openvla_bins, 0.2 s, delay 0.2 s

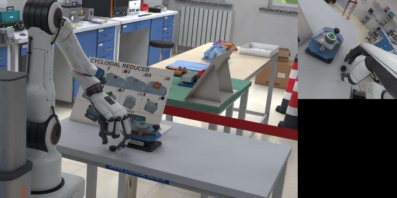R -135 162 1879, -7 96 27, 88 19 -44, 51, tips 22 30 177, 34 102 178, 9 102 178, -14 57 94, -30 56 84. Base. Camera 1565, 7 -96 -27

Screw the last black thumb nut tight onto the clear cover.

128 131 128 128 128 128 65 128 131 128 128 125 129 128 125 128 128 128 128 128 128 128 128 128 128
